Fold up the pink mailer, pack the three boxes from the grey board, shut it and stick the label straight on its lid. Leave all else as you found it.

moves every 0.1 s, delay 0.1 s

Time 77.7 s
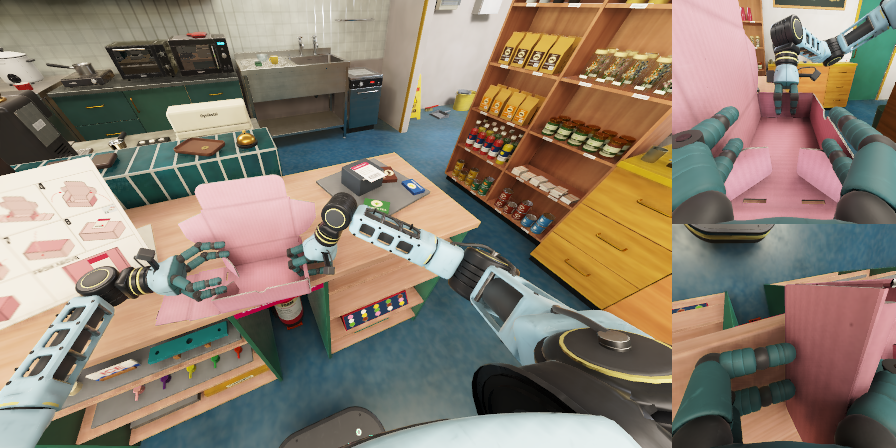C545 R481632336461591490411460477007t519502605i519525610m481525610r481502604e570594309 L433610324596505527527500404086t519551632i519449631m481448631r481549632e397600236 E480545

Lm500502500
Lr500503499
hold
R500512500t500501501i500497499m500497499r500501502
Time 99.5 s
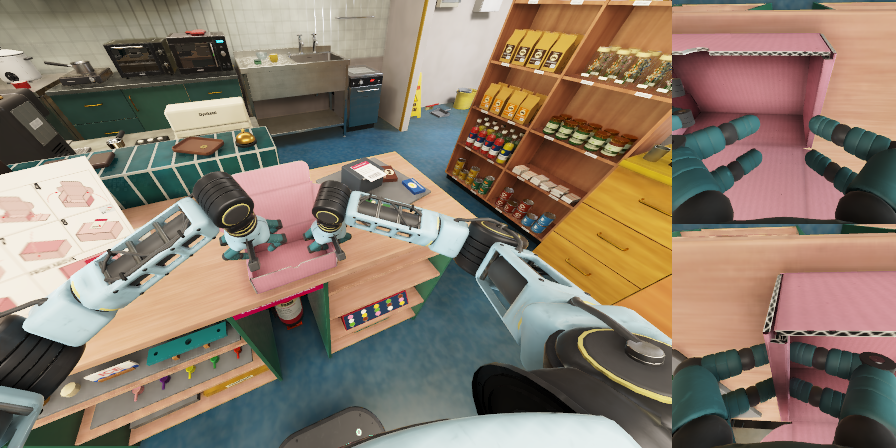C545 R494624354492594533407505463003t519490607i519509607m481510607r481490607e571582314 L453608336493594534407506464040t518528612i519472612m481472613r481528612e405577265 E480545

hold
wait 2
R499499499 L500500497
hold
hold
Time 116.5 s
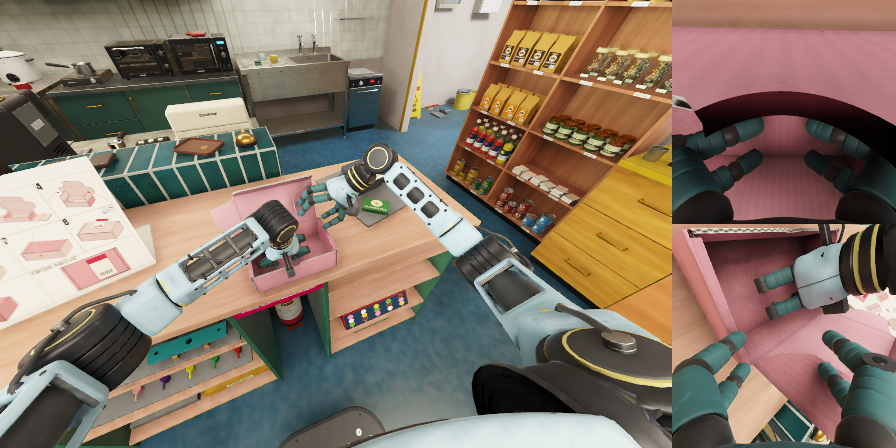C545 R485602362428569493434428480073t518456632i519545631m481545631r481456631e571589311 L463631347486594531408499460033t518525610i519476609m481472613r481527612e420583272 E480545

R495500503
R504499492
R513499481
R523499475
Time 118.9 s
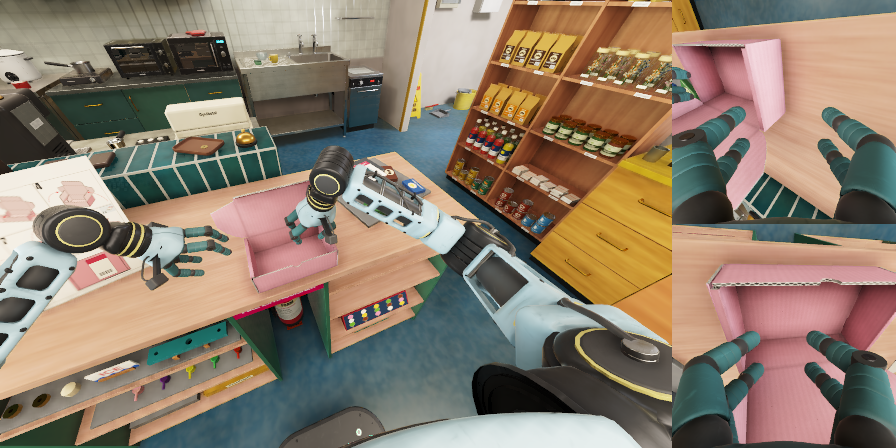C545 R480606346475594525411488456045t518469631i519530631m481531631r481470631e562584315 L424605329549577540424560476073t518544631i519455631m481455631r481545631e386585234 E480545

R478538506506503490500 L461508542513496481500e510509514
R484544510504502494500 L473508554511494487500
R489543511503501496500 L487509557507493493500
R494536507 L506512546502494501500
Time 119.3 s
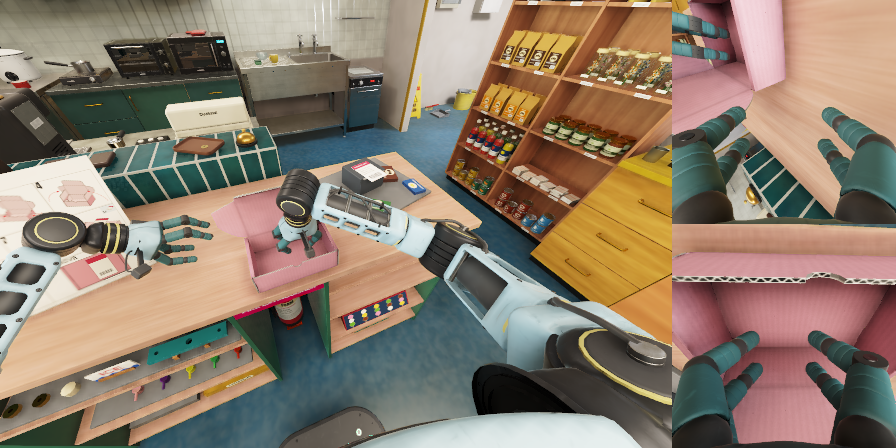C545 R474617349485594530409498458046t518469631i519531631m481531631r481469631e555585315 L414607341559563549436575481073t518544631i519455631m481455631r481545631e389587238 E480545

R498528503501500499500 L521514531498495506500
R500522500 L522511516497496507500
R501517499
R501512499
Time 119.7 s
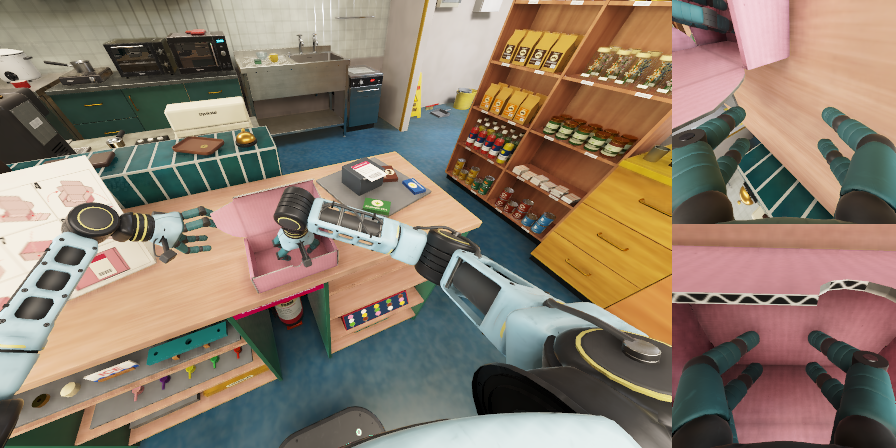C545 R472626350486594531409500458046t518469631i519531631m481531631r481469631e553588313 L418611351555566552435572477073t518544631i519455631m481455631r481545631e394587247 E480545

hold
R501510500i500501501
hold
hold
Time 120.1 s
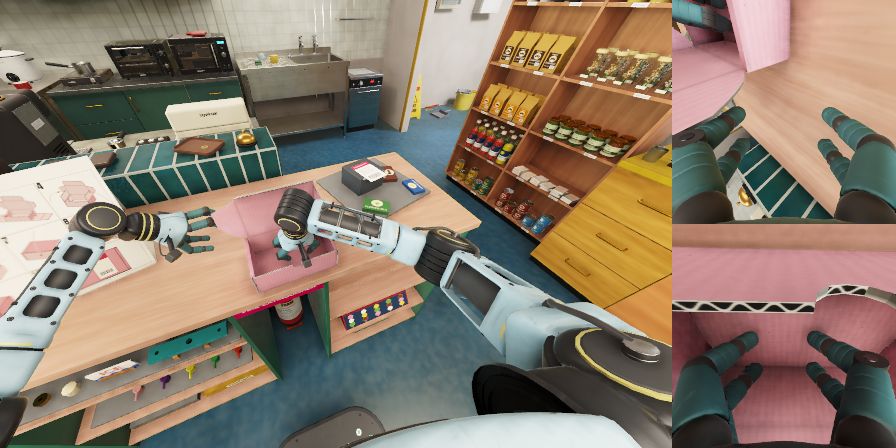C545 R472626351486594531409500458046t518468631i519530630m481531631r481469631e553588314 L418612352553567552434571476073t518544631i519455631m481455631r481545631e394587249 E480545

Ri500502502
R502510500500500500500t501501501 L501500501
Ri500503502
Rt501502501 L502500499500501500500
L502501496500503500500
Ri500503502 L504502492
R501510500i500504502 L505502488500500500500
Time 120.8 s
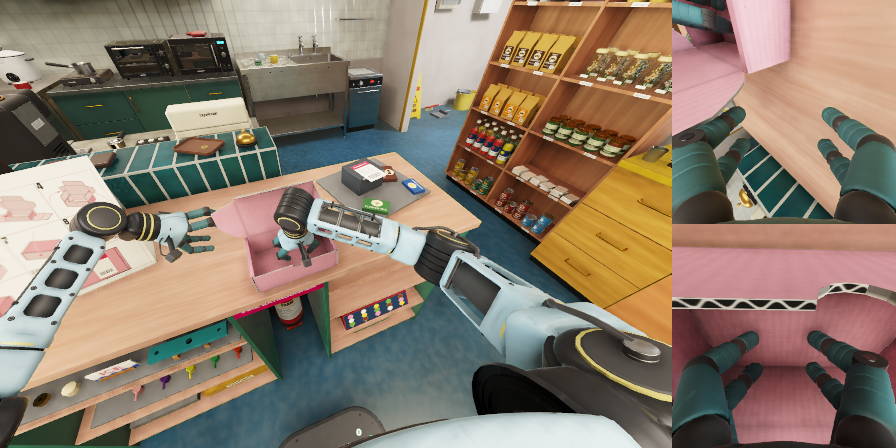C545 R472626351486594531409500458046t518469631i519530631m481531631r481469631e552588314 L419612352554567551434571477073t518544631i519455631m481455631r481545631e394587248 E480545

L507501485500498500500
L507500484500496499500
L511499482500495498500
Rt501502500 L515497480498494498500
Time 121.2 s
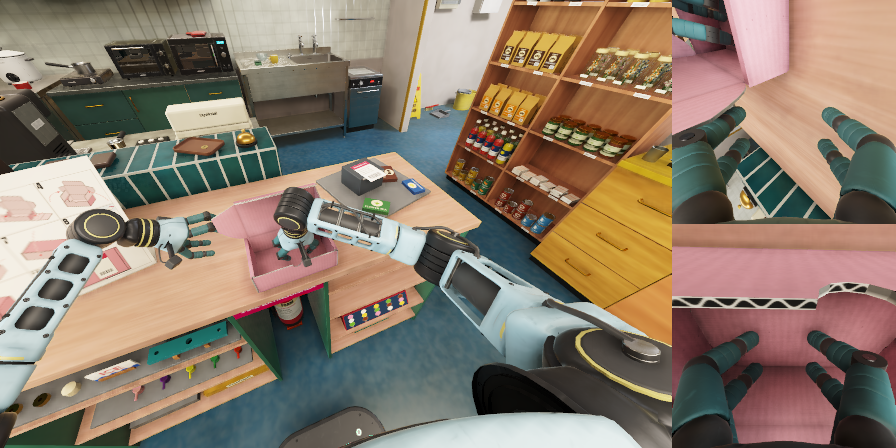C545 R472626351486594531409500458046t518468631i519530631m481531631r481469631e552588314 L420612348553567552434571476072t518544631i519456631m481455631r481545631e392588244 E480545

Ri500505502 L520494479497494497500
L523490481496496497500
L524487485495498497500
L524484490495500498500
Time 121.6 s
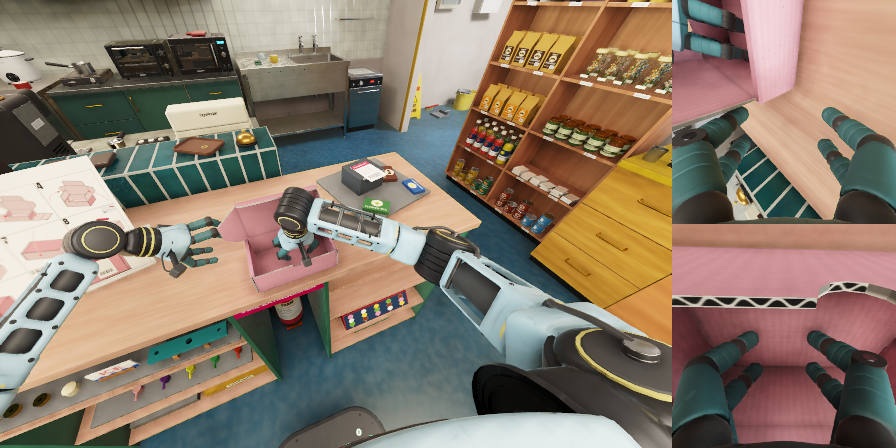C545 R472626351486594531409500458046t518468631i519530631m481531631r481469631e552588314 L425611342551567554438572469069t518544631i519459631m481455631r481545631e390590238 E480545

Ri500506502 L524484491496501498500i500495500
L524487489497501499500i500494500
L525490485498501499500i500493500
Ri500507501 L525493483498500499500i500493500
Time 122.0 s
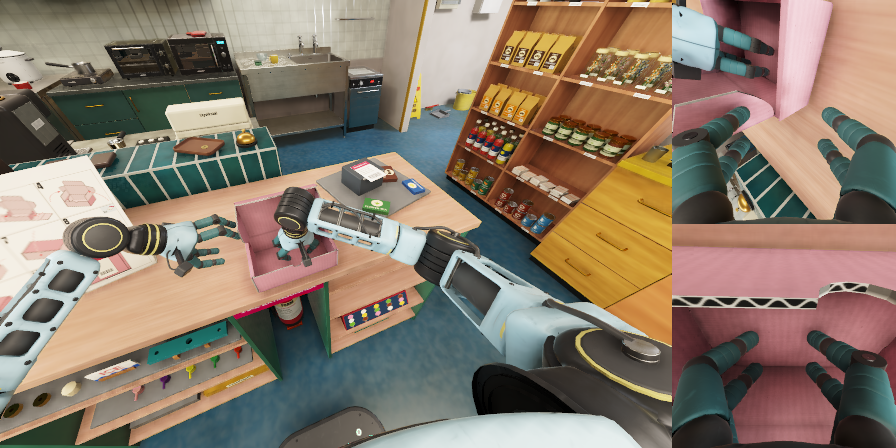C545 R472626351486594531409500458046t518468631i519530631m481531631r481469631e552588314 L433606338553568551440572466069t518544631i519459631m481455631r481545631e389589238 E480545

Rt501503499 L526493488i500493500
L527492500
Rt501503500 L525492513i500498500
Ri500507502 L523495523i500502500
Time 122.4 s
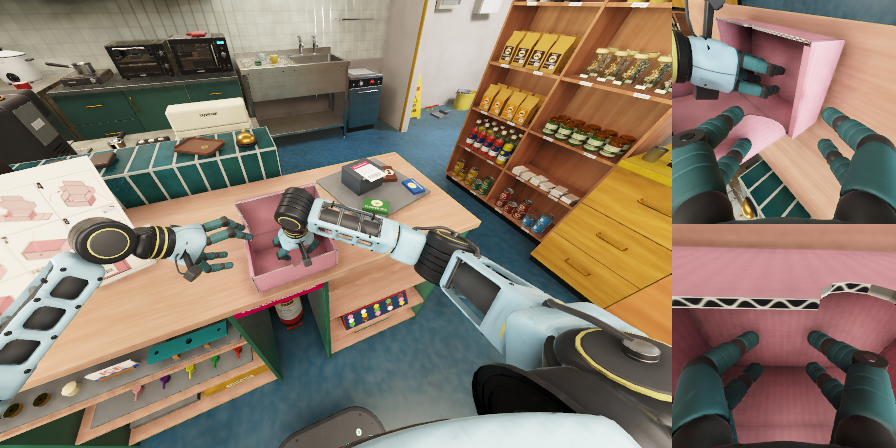C545 R472626351486594531409500458045t519469631i519530631m481531631r481469631e552588314 L441604334553568550440572465075t518544631i519453631m481459631r481545631e389589238 E480545

L517498527i500503500m500495500
Ri500507502 L510499526i500503500
Ri500507502 L504500523m500494500
Ri500507502 L500500520
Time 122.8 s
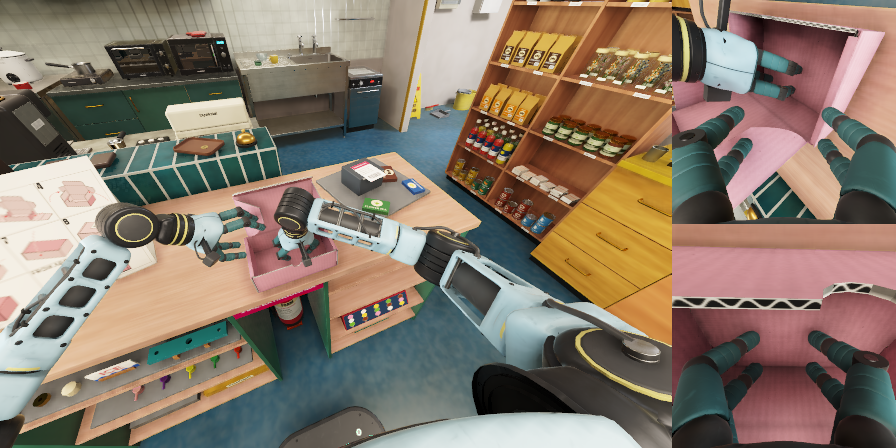C545 R472626351486594531409500458045t519469631i519531631m481531631r481469631e552588314 L446602341553569550440572465074t518544631i519454631m481458631r481545631e393589246 E480545

L498500516
Rt501501500 L498500510500500500500m500496499
L501500498m500497499
Rt501501501 L505500482
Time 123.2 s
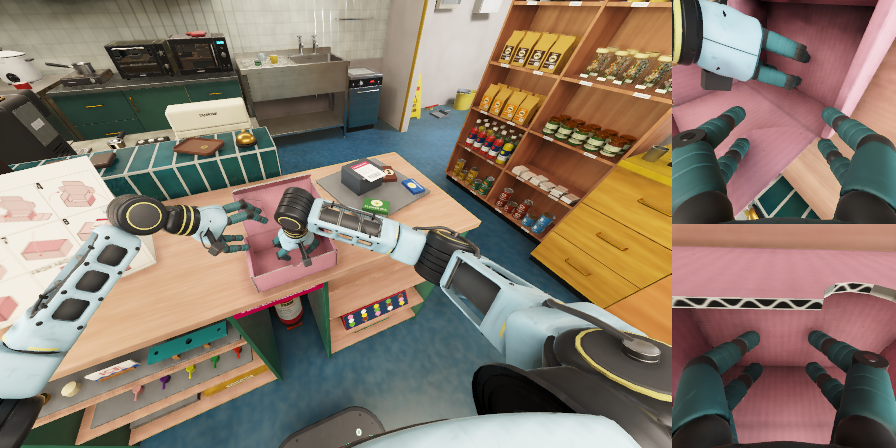C545 R472626351486594531409500458045t519469631i519531631m481531631r481469631e552588314 L446602347553568550440572465073t518544631i519455631m481454631r481545631e396588250 E480545

L505500469
Ri500508502 L501500462m500499500e482501470
L497500459m500501500
Rt501500500 L494500457
